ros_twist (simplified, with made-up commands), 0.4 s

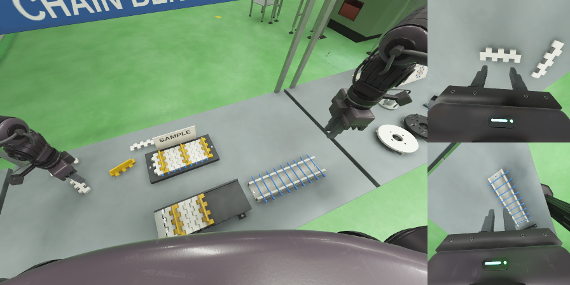R 423 -398 247, -1 0 -100, -99 17 0, 19. L 431 496 57, 0 0 -100, 66 75 0, 50. Base. Camera 127 -5 665, 56 -5 -83, -8 -100 0

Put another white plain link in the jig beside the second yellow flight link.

right_twist: {linear: {x: 0.000, y: 0.000, z: 0.000}, angular: {x: 0.00, y: 0.00, z: 0.00}}
right_gripper: {position: 0.019}
left_twist: {linear: {x: 0.002, y: 0.012, z: -0.003}, angular: {x: -0.01, y: 0.01, z: 0.02}}
left_gripper: {position: 0.050}
cmd_vel: {linear: {x: 0.000, y: 0.000}, angular: {z: 0.000}}
